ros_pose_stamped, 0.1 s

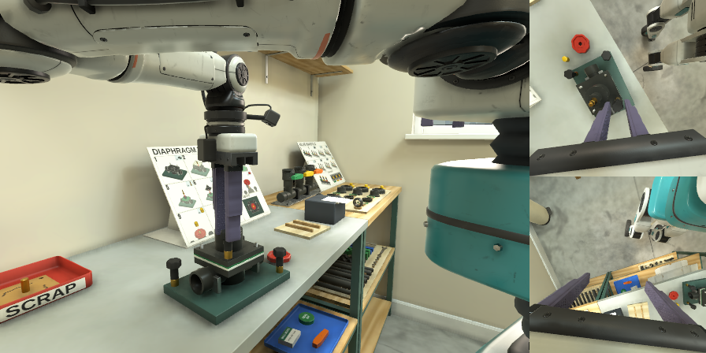R 322 -279 1149, 0 0 -100, 0 100 0, 128. L 380 269 952, 0 0 -100, -100 -4 0, 32. Base. Camera -71 461 1113, 85 -51 -13, -51 -86 0
right_pose: {position: {x: 0.3221, y: -0.2795, z: 1.1495}, orientation: {x: 0.000, y: -1.000, z: -0.001, w: 0.000}}
right_gripper: {position: 0.1280}
left_pose: {position: {x: 0.3797, y: 0.2693, z: 0.9524}, orientation: {x: -0.721, y: 0.692, z: 0.000, w: 0.001}}
left_gripper: {position: 0.0323}
base: {forward: 0.0000, left: 0.0000, turn_left: 0.000}

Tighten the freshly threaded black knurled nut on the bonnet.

right_pose: {position: {x: 0.3220, y: -0.2796, z: 1.1495}, orientation: {x: 0.000, y: -1.000, z: -0.001, w: 0.000}}
left_pose: {position: {x: 0.3787, y: 0.2691, z: 0.9524}, orientation: {x: -0.762, y: 0.647, z: 0.000, w: 0.001}}
left_gripper: {position: 0.0154}
base: {forward: 0.0001, left: 0.0000, turn_left: 0.000}
